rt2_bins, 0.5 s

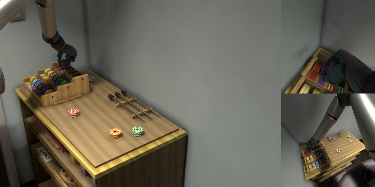R 551 290 135, -4 37 -93, 100 6 -2, 26, tips 15 17 124, 15 73 125, 7 44 66, -10 41 59, -22 41 53. Base. Camera -114 -1224 784, 54 70 -46, 79 -61 0

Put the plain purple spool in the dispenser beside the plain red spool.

0 128 125 121 154 128 128 224 128 128 128 128 128 128 128 128 128 128 128 128 128 128 128 128 128 128
